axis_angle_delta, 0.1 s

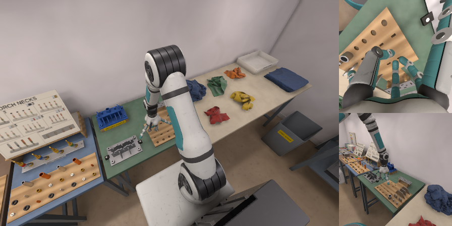R 520 -5 905, 0 2 -100, 100 1 0, 18, tips 0 -16 146, 112 -37 130, 10 14 146, -10 14 147, -113 -37 129. Base. Camera 9 151 1733, 54 -30 -79, -48 -88 0

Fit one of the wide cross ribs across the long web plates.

position: 0.5 -5.4 -0.1; rotation: -0.99 -0.11 -0.11 0.4; gripper: 1.8; thumb: 0.0 0.0 0.0; index: 0.1 0.0 -0.1; middle: 0.0 0.0 0.0; ring: 0.0 0.0 0.0; little: 0.0 0.0 0.0
base: 0.0 0.0 0.0
